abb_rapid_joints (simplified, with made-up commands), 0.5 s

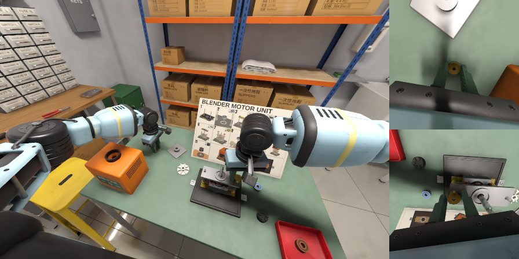R joints 123 26 -103 108 94 -79 -111, 448 -82 931, 0 -1 -100, -19 98 -1, 32. L joints 105 37 -98 66 89 -75 -69, 607 312 817, -1 0 -100, -99 15 1, 26. Torso joints 425. Base. Head 12 40. Camera 187 17 1344, 75 15 -64, 20 -98 0
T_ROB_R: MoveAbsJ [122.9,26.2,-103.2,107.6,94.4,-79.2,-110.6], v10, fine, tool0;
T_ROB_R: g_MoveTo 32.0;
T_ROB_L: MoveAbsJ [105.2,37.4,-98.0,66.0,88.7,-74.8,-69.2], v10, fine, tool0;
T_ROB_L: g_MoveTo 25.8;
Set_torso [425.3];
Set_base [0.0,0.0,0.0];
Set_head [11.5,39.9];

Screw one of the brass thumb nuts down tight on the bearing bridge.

T_ROB_R: MoveAbsJ [121.9,26.6,-102.3,107.7,93.7,-79.6,-161.6], v10, fine, tool0;
T_ROB_L: MoveAbsJ [104.9,37.2,-98.1,65.7,88.7,-74.6,-69.3], v10, fine, tool0;
T_ROB_L: g_MoveTo 0.0;
Set_torso [426.5];
Set_base [-0.2,-0.1,0.0];
